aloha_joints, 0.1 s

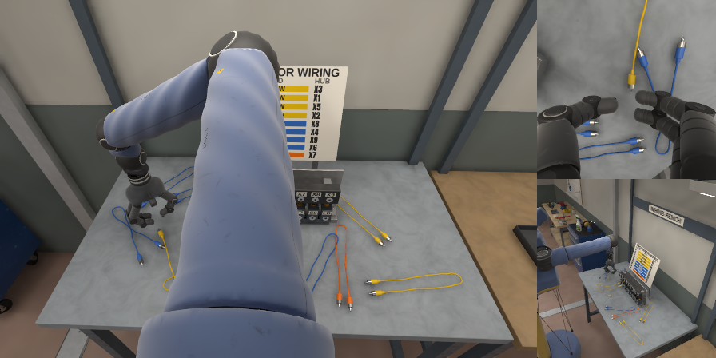R joints 96 3 -124 82 -58 11 49, 789 104 63, -1 0 -100, -52 85 0, 24, tips 0 -24 158, 15 22 160, -15 22 160. Torso joints 846. Base. Camera 157 -264 853, 72 -1 -70, -2 -100 0
[1.680, 0.048, -2.160, 1.434, -1.011, 0.186, 0.855, 0.16, 0.000, -0.024, 0.158, 0.015, 0.022, 0.160, -0.015, 0.022, 0.160, 0.846, 0.000, 0.000, 0.000]

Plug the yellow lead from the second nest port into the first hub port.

[1.678, 0.056, -2.161, 1.443, -1.009, 0.180, 0.855, 0.23, 0.000, -0.032, 0.158, 0.015, 0.031, 0.160, -0.015, 0.030, 0.160, 0.846, 0.000, 0.000, 0.000]
